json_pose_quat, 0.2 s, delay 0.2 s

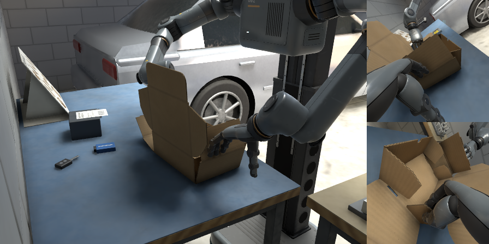R 506 -42 858, 38 -1 -92, -5 100 -4, 0, tips 15 38 123, 24 52 125, 6 52 124, -14 66 125. L 473 279 896, 1 -15 -99, -15 98 -15, 96, tips 17 13 122, 29 -104 124, 6 -107 125, -18 -107 121. Base. Camera 975 832 1306, -49 -79 -38, -85 53 -1
{"right": {"position": [0.506, -0.042, 0.858], "rotation": [0.194, -0.029, 0.981, -0.013], "gripper": 0.000, "thumb": [0.015, 0.038, 0.123], "index": [0.024, 0.052, 0.125], "middle": [0.006, 0.052, 0.124], "ring": [-0.014, 0.066, 0.125]}, "left": {"position": [0.473, 0.279, 0.896], "rotation": [0.000, -0.073, 0.994, -0.076], "gripper": 0.096, "thumb": [0.017, 0.013, 0.122], "index": [0.029, -0.104, 0.124], "middle": [0.006, -0.107, 0.125], "ring": [-0.018, -0.107, 0.121]}, "base": [0.000, 0.000, 0.000]}

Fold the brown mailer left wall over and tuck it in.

{"right": {"position": [0.506, -0.044, 0.853], "rotation": [0.189, -0.030, 0.981, -0.016], "thumb": [0.021, 0.058, 0.115], "index": [0.023, 0.039, 0.120], "middle": [0.006, 0.044, 0.121], "ring": [-0.015, 0.066, 0.125]}, "left": {"position": [0.475, 0.237, 0.895], "rotation": [0.001, -0.073, 0.993, -0.096], "index": [0.029, -0.108, 0.123], "middle": [0.006, -0.108, 0.125]}}
